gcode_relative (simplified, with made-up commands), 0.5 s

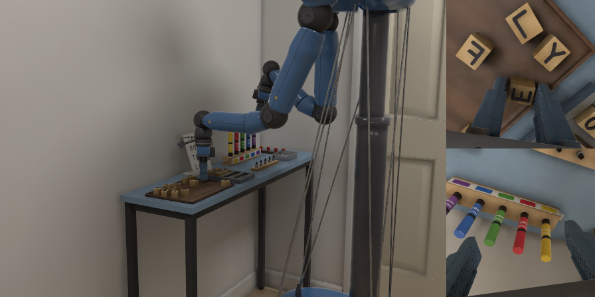R 372 -357 224, 29 -14 -95, -13 97 -19, 94. L 512 42 31, 0 0 -100, 26 -97 0, 33. Base. Camera -67 2035 531, 24 -95 -18, -97 -24 0

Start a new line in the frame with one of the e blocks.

T2 G91 G1 X0.0 Y0.0 Z0.0 A0.0 B0.0 C0.0 S0.0
